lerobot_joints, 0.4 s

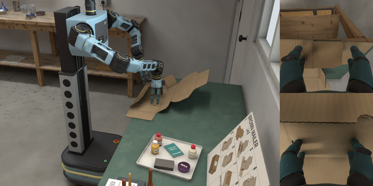R joints 66 13 -94 73 67 -73 -25, 482 -23 775, 5 0 -100, 1 100 0, 112, tips 18 -66 131, 19 66 131, -19 66 131, -19 -66 131. L joints 45 62 -88 131 23 -69 -11, 378 189 803, 43 -2 -90, 3 100 -1, 112, tips 19 66 132, 19 -66 131, -19 -66 131, -19 66 131. Torso joints 711. Base. Camera 768 -1582 1619, -22 86 -46, 97 25 1
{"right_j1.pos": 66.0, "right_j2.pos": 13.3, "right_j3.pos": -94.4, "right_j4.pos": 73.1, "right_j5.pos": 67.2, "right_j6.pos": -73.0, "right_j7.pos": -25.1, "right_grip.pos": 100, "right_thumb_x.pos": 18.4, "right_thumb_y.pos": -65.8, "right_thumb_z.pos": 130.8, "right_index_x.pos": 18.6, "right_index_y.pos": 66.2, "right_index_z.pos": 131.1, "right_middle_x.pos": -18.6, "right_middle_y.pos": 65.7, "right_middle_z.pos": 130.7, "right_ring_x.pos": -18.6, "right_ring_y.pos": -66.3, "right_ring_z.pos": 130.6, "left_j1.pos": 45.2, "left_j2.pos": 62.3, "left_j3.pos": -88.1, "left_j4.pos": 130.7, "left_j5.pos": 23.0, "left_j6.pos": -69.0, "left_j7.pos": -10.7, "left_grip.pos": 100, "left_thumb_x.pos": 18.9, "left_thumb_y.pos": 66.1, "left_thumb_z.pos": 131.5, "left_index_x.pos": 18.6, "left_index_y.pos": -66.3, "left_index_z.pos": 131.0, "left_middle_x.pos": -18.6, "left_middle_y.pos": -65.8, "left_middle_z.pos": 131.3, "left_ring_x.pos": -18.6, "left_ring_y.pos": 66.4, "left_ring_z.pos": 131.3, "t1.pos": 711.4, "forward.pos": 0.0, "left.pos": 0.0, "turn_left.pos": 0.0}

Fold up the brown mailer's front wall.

{"right_j1.pos": 65.3, "right_j2.pos": 13.2, "right_j3.pos": -95.0, "right_j4.pos": 72.8, "right_j5.pos": 66.5, "right_j6.pos": -72.0, "right_j7.pos": -25.2, "right_grip.pos": 90, "right_thumb_x.pos": 19.4, "right_thumb_y.pos": -59.8, "right_thumb_z.pos": 133.8, "right_index_x.pos": 18.6, "right_index_y.pos": 58.8, "right_index_z.pos": 133.3, "right_middle_x.pos": -18.6, "right_middle_y.pos": 66.3, "right_middle_z.pos": 130.6, "right_ring_x.pos": -18.6, "right_ring_y.pos": -66.3, "right_ring_z.pos": 131.6, "left_j1.pos": 24.0, "left_j2.pos": 64.6, "left_j3.pos": -101.9, "left_j4.pos": 134.7, "left_j5.pos": -43.1, "left_j6.pos": -78.2, "left_j7.pos": 17.0, "left_grip.pos": 100, "left_thumb_x.pos": 18.9, "left_thumb_y.pos": 65.4, "left_thumb_z.pos": 131.4, "left_index_x.pos": 18.6, "left_index_y.pos": -66.0, "left_index_z.pos": 130.9, "left_middle_x.pos": -18.6, "left_middle_y.pos": -58.0, "left_middle_z.pos": 133.9, "left_ring_x.pos": -18.6, "left_ring_y.pos": 66.3, "left_ring_z.pos": 131.3, "t1.pos": 710.7, "forward.pos": 0.0, "left.pos": 0.0, "turn_left.pos": 0.0}
